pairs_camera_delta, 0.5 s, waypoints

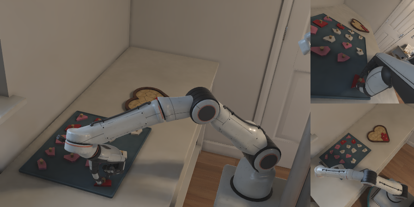R -197 284 1387, -8 86 50, 60 -36 71, 6, tips 22 47 177, 22 86 178, 8 61 106, -14 57 94, -30 55 85. Base. Camera 1775, 7 -86 -50

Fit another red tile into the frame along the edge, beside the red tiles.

position x=+0 y=+1 z=+0 rotation rx=-0.1 ry=+0.0 rz=+0.0 grip=-6 thumb thumb_x=+0 thumb_y=+9 thumb_z=+0 index index_x=+1 index_y=-8 index_z=+0 middle middle_x=+0 middle_y=+0 middle_z=+0 ring ring_x=+0 ring_y=+0 ring_z=+0 little little_x=+0 little_y=+0 little_z=+0 | base forward=+0 left=+0 turn_left=+0.0
